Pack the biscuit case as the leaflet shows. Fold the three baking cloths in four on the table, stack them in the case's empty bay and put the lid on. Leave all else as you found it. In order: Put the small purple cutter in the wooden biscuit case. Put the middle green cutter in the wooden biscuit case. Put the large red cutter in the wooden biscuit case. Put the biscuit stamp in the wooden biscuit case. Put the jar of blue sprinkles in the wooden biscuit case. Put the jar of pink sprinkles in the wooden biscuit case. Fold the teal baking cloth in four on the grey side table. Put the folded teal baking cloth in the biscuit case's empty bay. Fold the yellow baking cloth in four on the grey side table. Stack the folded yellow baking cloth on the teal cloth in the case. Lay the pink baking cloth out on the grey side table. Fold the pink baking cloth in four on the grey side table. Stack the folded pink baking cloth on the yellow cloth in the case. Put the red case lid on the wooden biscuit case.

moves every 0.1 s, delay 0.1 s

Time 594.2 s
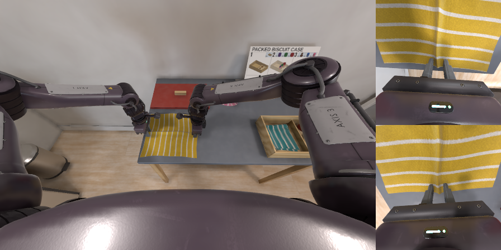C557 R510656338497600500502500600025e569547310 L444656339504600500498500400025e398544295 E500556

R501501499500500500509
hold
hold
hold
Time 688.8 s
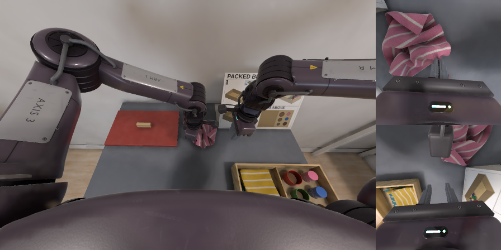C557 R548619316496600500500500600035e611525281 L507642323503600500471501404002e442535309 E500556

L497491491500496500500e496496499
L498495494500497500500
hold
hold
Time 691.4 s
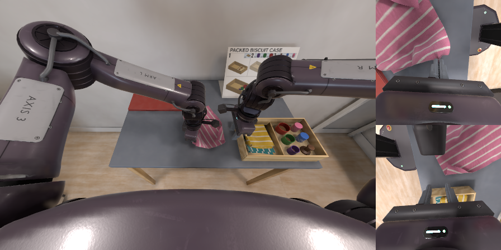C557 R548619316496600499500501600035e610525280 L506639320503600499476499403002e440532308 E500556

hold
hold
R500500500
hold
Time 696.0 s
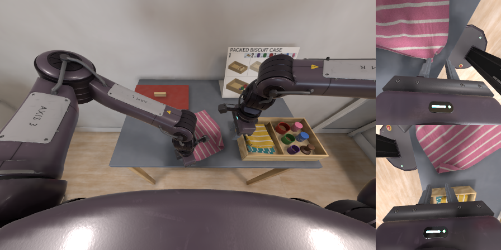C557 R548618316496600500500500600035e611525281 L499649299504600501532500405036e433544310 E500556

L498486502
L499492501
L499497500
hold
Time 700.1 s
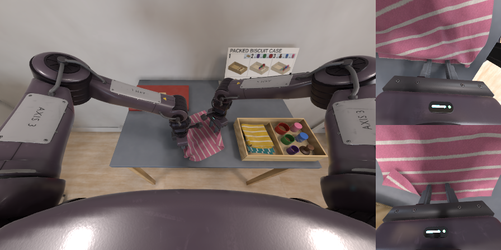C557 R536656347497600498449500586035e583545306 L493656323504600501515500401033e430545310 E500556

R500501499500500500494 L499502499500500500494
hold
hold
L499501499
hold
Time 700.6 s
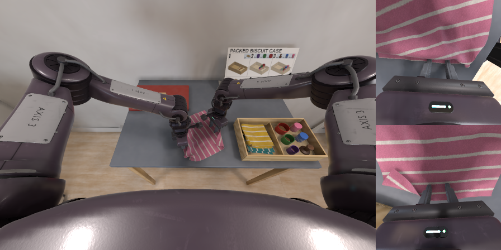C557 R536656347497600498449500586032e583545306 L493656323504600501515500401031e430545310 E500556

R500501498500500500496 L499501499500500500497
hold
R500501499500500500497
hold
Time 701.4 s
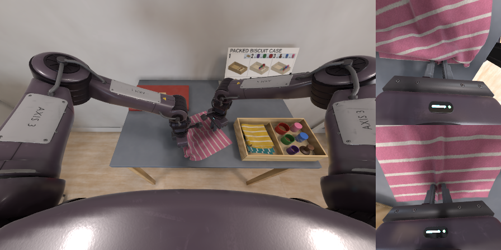C557 R536656347497600498449500586016e584544306 L493656323504600501515500401018e430545310 E500556

hold
hold
R499501499500500500496 L499501499500500500495
hold
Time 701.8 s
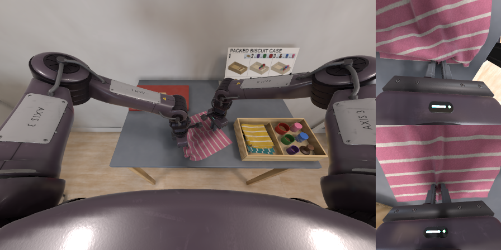C557 R536656347497600499449500586013e584544305 L493656323504600500515500401014e430545310 E500556

R500500499500500500497 L499501499500500501497
hold
R500501499500500500497 L499501499500500500497
hold
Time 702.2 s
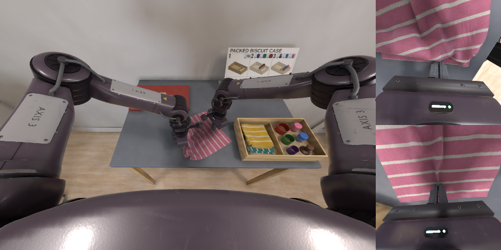C557 R536656347497600499449500586002e583544305 L493656323503600500515500401003e430545310 E500556

hold
R500500499500500500504 L499501499500500500504
hold
hold
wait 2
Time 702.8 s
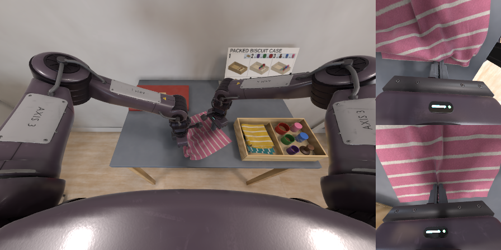C557 R536656347497600499449500586002e584544305 L493656323504600501515500401002e430545310 E500556

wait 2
R500498498500501500500 L498499498500499500500
R500495498 L497496498500498500500
R500489499500502500500 L496490498500496500500
R500485498500503500500 L494485497500495500500
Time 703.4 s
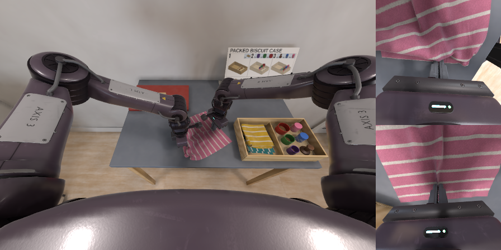C557 R536655346497600499449500586002e584544305 L492655322504600501516500401002e429545309 E500556

R500483497500503500500 L494483497500495500500
R500482497500503500500 L493483498500494500500
R501482497500503500500 L493482498500494500500
R500481497499503500500 L493481498500494500500e492488496
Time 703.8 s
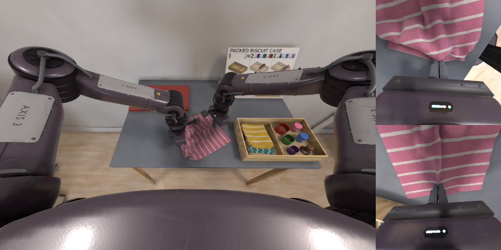C557 R537648346497600499453500588002e587541304 L490649321504600501524500403002e425541308 E500556

R500478497 L492478497500495500500
R499475496500502500500e503488496 L491475497500496500500
R499474496500503500500e501485496 L491474498500497500500
R499474496500503500500 L491475498500497500500
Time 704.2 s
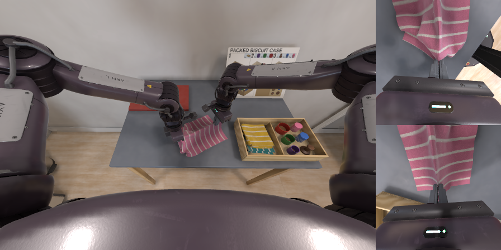C557 R537639345497600498457500590002e589535301 L486639321504600501532500405002e420535305 E500556

R499474495500502500500 L491475498500496501500
R498475494500503500500 L491475498500497500500
R496478491500505500500 L488478500500500500500
R494481487500507500500 L486481501499503500500
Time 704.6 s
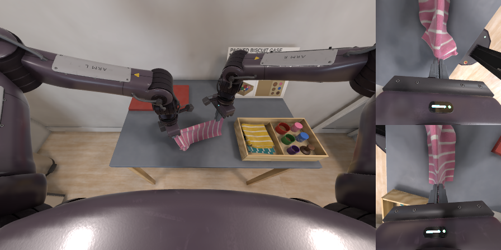C557 R536627343497600499461500592002e591530299 L483628321504600502536500407002e414529302 E500556

R491484483500510499500 L485484502499508500500e490489491
R489487480500513500500 L484487503500512500500
R488489478499513500500 L482489504501513500500
R488490478499513500500 L482490504500513500500
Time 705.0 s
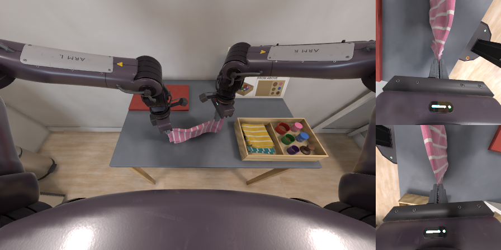C557 R533620337497600500475499597002e593527297 L476621322504600501525500403002e409525297 E500556

R488490477500514500500e499496499 L482491505500514501500
R487490477500514500500e497490498 L482491506500514501500
R487491478500513500500e494488499 L483492506500513500500
R487493478500513500500e494492500 L484494506500513500500
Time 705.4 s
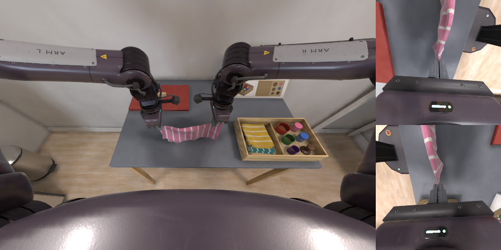C557 R528616327497600500495500600002e593525296 L468617324503600500505500400002e403522293 E500556

R486496478500513500500e494499503 L487496505500513500500
R485499479499513500500e493501505 L491498505501513500500
R485500480499513500500 L492499505501513500500
R484501481500513501500 L492500505500513500500
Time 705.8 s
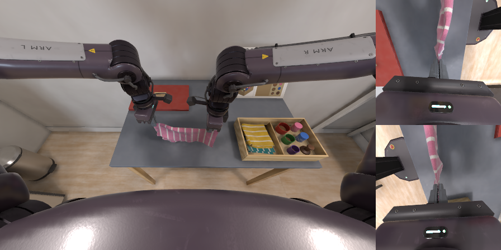C557 R521614318497600501515500599002e591523297 L463615327504600499485500401002e400521290 E500556

R484501480500512501500 L492500505500512500500
R485501480500512500500e486495505 L493501504500512500500
R485501480500513500500e482488503 L493501505500513500500
R485501481500513500500 L492501505501513500500
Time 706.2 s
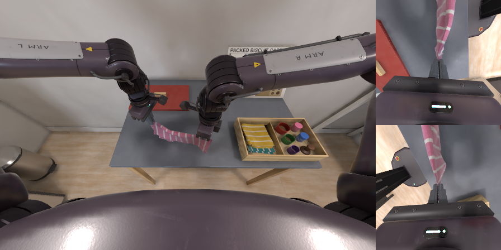C557 R514615310497600501534500594002e586522299 L459615330504600499466500406002e399521289 E500556

R486501482500511500500 L493501504501511500500
R488501485500509500500 L495501504500509500500
R492501489500507501500 L497500503500507501500
R496501493500505501500 L499500501500504501500
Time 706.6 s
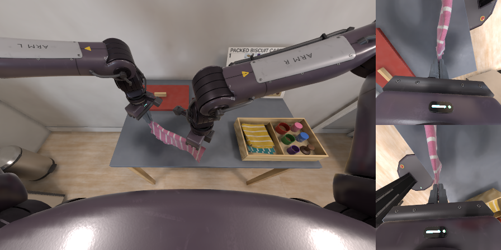C557 R508616303497600502549499587002e579521301 L456616333504600498451500413002e399521289 E500556

L500499500
R501499498
hold
hold
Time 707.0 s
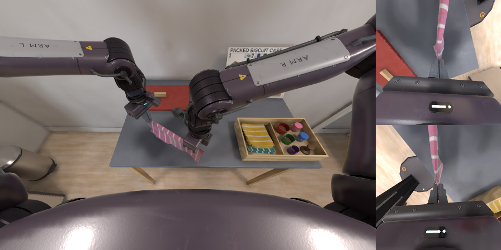C557 R507616301497600502553500585002e578521302 L455616333503600498448500415002e400521289 E500556

hold
hold
hold
L502499499
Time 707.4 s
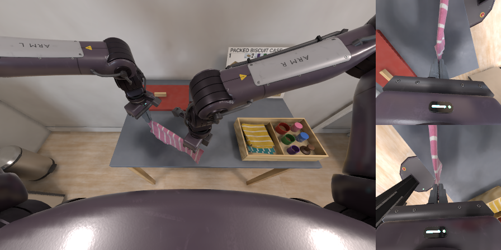C557 R507616301497600502553500585002e579521302 L455616333503600498448500415002e400521289 E500556

R501499499
L501500498500501500500
hold
R501500499
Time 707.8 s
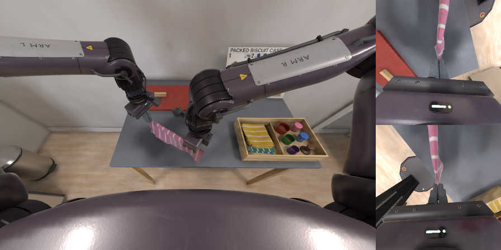C557 R507616301497600502553500585002e579521302 L456616333503600498447500415002e400521290 E500556

hold
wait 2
R502501500 L502500501
R503503502 L503503503
R505506505 L504506505e507500506
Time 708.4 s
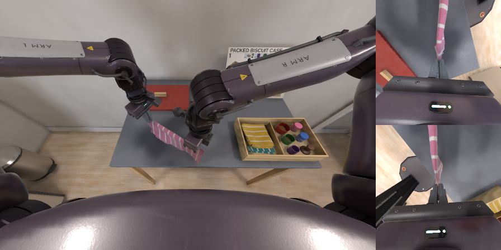C557 R508616302497600502553500585002e579521302 L456617334503600498447500415002e400521290 E500556

R506510508 L505509508
R507512509 L507511510
R508512510 L508512510
R509512511 L508512511
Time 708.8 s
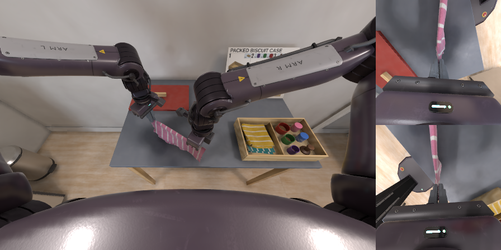C557 R510620305497600502553500585002e580524302 L458621337503600498447500415002e404522293 E500556

R509512512 L508512512
R509513512 L509512513
R509513513e502504500 L509513512
R509513513 L509513512
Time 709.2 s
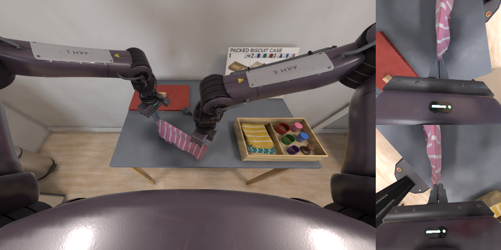C557 R514627311497600502553500585002e583527302 L462627343503600498447500415002e409525298 E500556

R509513512 L508513512
R508514511 L508514512
R508515512 L508514512
R508515511 L508514511
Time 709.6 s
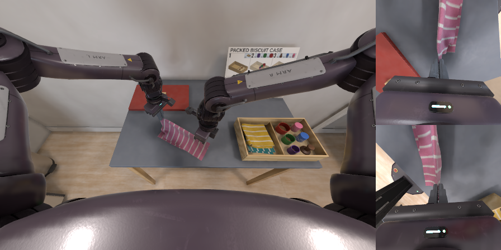C557 R517633317497600502553500585002e584530302 L465633349503600498447500415002e415529302 E500556

R508514511 L508515511
R508514511 L508515511
R508515511 L507514511
R508515512 L507514511
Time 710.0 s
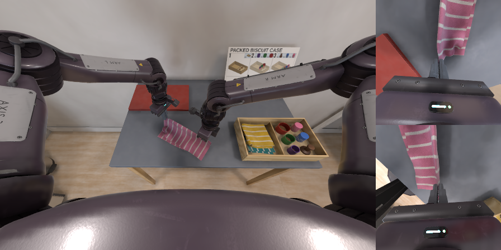C557 R521640322497600502553500585002e585533303 L469640355503600498447500415002e422534306 E500556

R508515511 L508515511
R508514511 L508515511e515518506
R507514511e495506503 L507514511
R507513510 L507513510
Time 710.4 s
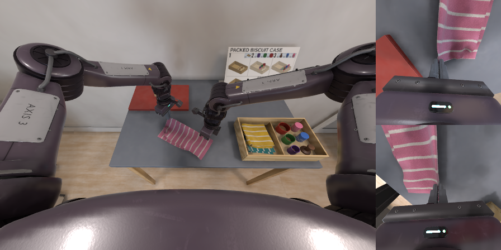C557 R524647328497600502553500585002e585537303 L472647360503600498447500415002e428540308 E500556

R506511510 L507511510
R507510509 L506509508
R505508507 L505507507
R504506506 L504506506
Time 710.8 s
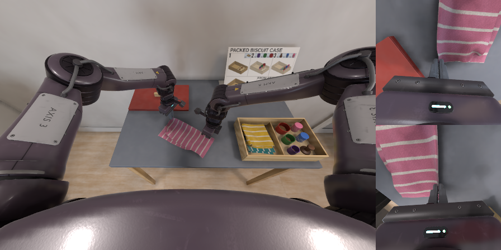C557 R527652332497600502553500585002e585540304 L475652364503600498447500415002e435546310 E500556

R504504505500500499500 L503505505
R503503504 L502504503e509514501
R501502502 L501502502
R500501500
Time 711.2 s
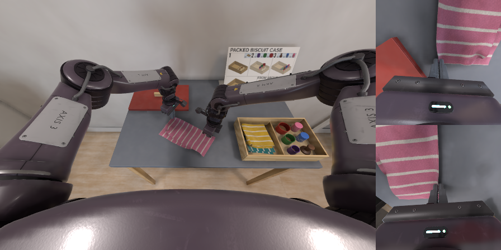C557 R528654335497600502553500585002e584541305 L477654367503600498447500415002e439549310 E500556

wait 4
R500499499
L499500498
L498500498
hold
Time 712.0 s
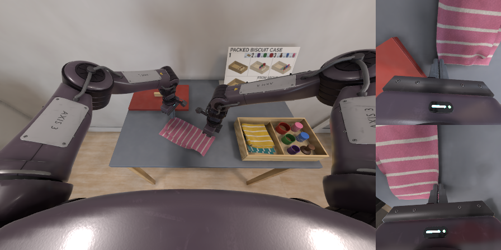C557 R529654335497600502553500585002e584541305 L477654367503600498447500415002e439550310 E500556

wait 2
R501499500500500500532 L500499499500500500532
R501499501 L500499500
R502498503 L501498502
R503498504 L503498504
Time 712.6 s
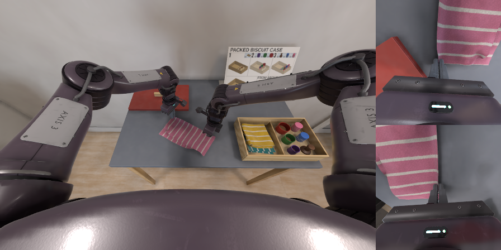C557 R529654335497600502553500585008e584541305 L476654367503600498447500415002e440550311 E500556

R503498505 L504498504
R504498504 L503497504
R503497503 L502497502
R501496501 L501496500
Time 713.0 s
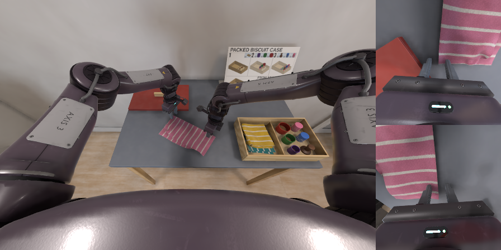C557 R530653338497600502553500585034e585541304 L478653370503600498447500415034e443551310 E500556

R500494500 L499494499
R499492499 L499492499
R499491499 L499491498
R500490499 L500490498
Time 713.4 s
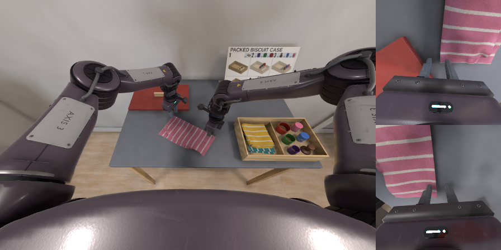C557 R531651338497600502553500585034e585540304 L478651370503600498447500415034e443550310 E500556

R500491499 L499491498
R499493499 L499493498
R499495499 L499495498
hold
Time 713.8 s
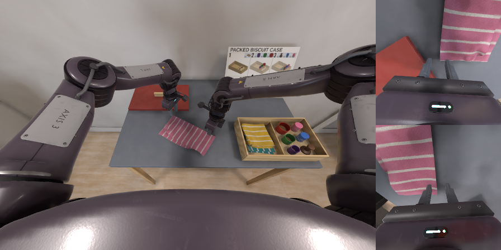C557 R531648338497600502553500585034e586538303 L478648370503600498447500415034e442548311 E500556

hold
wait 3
R499500498
hold
R499499499
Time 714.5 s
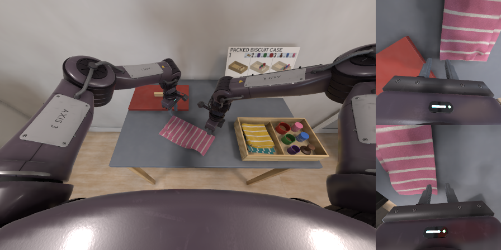C557 R531647338497600502553500585034e586538303 L478647370503600498447500415034e442548310 E500556

hold
hold
L498499495500499500500
L497499491500498500500
L495498485500497500500
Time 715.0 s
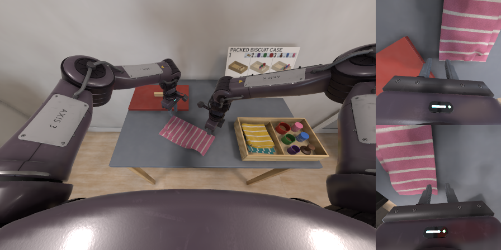C557 R530647338497600502553500585034e586538303 L478648370503600498447500415034e441547310 E500556

L493498480500496500500
L492497477500496500500
L492496475500496499500
L492497475500495499500
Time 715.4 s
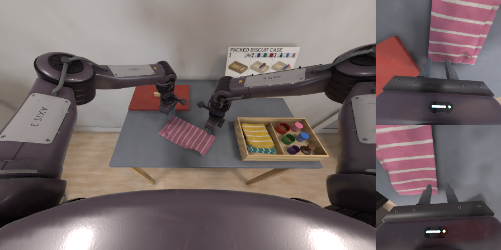C557 R530647338497600502553500585034e586538303 L476647362503600498452500412034e432545309 E500556

L492498476500495500500
L493497476500496500500
L493497476500496500500
L493497478500496500500
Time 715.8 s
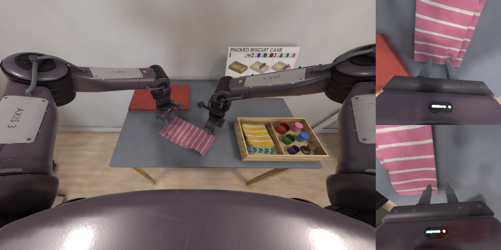C557 R531647338497600502553500585034e586538303 L472646351504600499459500409034e421544307 E500556

L494498481500496500500
L496498486
L498499492499499500500
L499499496
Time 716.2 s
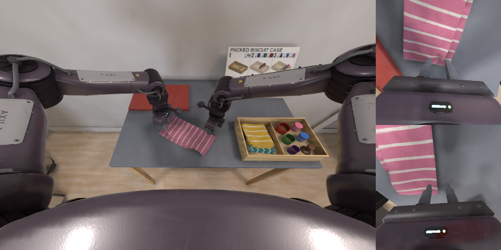C557 R531647338497600502553500585034e586538303 L470645344504600499463501407034e414543304 E500556

hold
hold
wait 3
L501499499
hold
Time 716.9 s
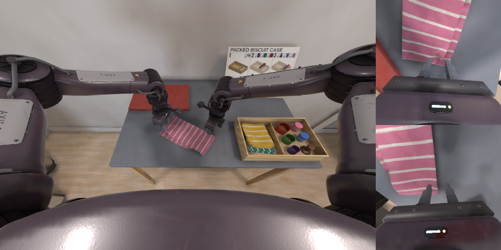C557 R531647338497600502553500585034e586538303 L470645343504600498463500407034e414543304 E500556

hold
hold
R499499499500498500508e495497502 L500499498501498500508
R497499500500495500500 L501499497501495500500
R495499500500490500500 L502500494500491500500
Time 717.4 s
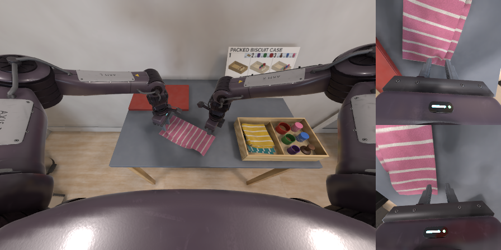C557 R530648338497600502552500586034e586537303 L470645343504600499464500407034e414543304 E500556

R495499500500486500500 L503500492500488500500
R494498502501485501500 L503499492500487500500
R493498502501484501500 L503499491500487500500
R493498502500483500500 L504499491500486499500e498502499
